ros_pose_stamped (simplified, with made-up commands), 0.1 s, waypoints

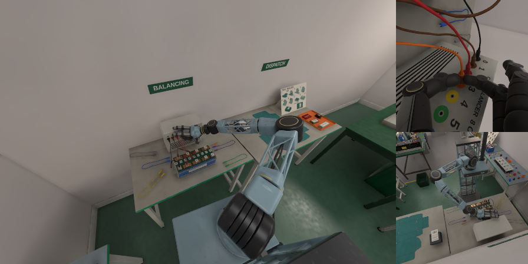R 750 63 170, 34 84 -43, -4 47 88, 4, tips 0 -16 159, 30 94 177, 0 11 161, -30 95 176. Camera 17 176 953, 67 -23 -71, -33 -94 0
pose: {position: {x: 0.7505, y: 0.0635, z: 0.1699}, orientation: {x: 0.070, y: 0.843, z: 0.509, w: 0.158}}
gripper: {position: 0.0039}
thumb: {thumb_x: 0.0000, thumb_y: -0.0158, thumb_z: 0.1585}
index: {index_x: 0.0303, index_y: 0.0945, index_z: 0.1767}
middle: {middle_x: 0.0000, middle_y: 0.0114, middle_z: 0.1611}
ring: {ring_x: -0.0303, ring_y: 0.0950, ring_z: 0.1759}

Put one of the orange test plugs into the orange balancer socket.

pose: {position: {x: 0.7596, y: 0.0645, z: 0.1698}, orientation: {x: 0.074, y: 0.843, z: 0.510, w: 0.156}}
gripper: {position: 0.0000}
thumb: {thumb_x: 0.0000, thumb_y: 0.0032, thumb_z: 0.1454}
index: {index_x: 0.0303, index_y: 0.0943, index_z: 0.1767}
middle: {middle_x: 0.0000, middle_y: -0.0186, middle_z: 0.1391}
ring: {ring_x: -0.0303, ring_y: 0.0951, ring_z: 0.1758}
